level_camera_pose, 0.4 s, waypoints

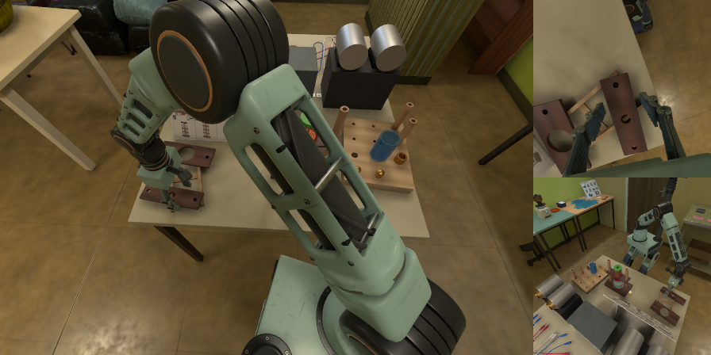R -261 644 324, 1 100 0, -20 0 -98, 73. Base. Camera 696, 0 86 51, 100 0 0
R435661331501600500480500402073 B500500500

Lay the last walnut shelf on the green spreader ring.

R435666332501600500480501402073
